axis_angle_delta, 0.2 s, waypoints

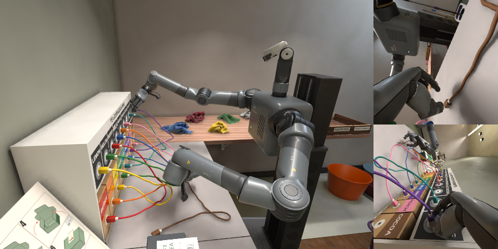R 790 -251 260, 64 21 -73, -11 98 18, 0, tips 19 37 123, 25 62 125, 6 45 63, -14 43 56. L 453 151 52, 21 -68 -71, 87 46 -19, 13, tips 16 -26 123, 25 -67 125, 6 -44 74, -13 -40 66. Base. Camera 480 913 567, -1 -94 -33, -100 1 1

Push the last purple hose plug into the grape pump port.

right position: 0.4 0.0 0.3; rotation: -0.12 -0.99 0.01 0.7; gripper: 0.0; thumb: 0.1 2.1 -0.8; index: -0.2 -2.6 -1.1; ring: 0.0 0.0 0.0
left position: 0.4 0.0 -0.3; rotation: 0.01 1.00 -0.07 0.3; gripper: 1.3; thumb: 0.0 0.0 0.0; index: 0.0 0.0 0.0; middle: 0.0 0.0 0.0; ring: 0.0 0.0 -0.1
base: 0.0 0.0 0.0
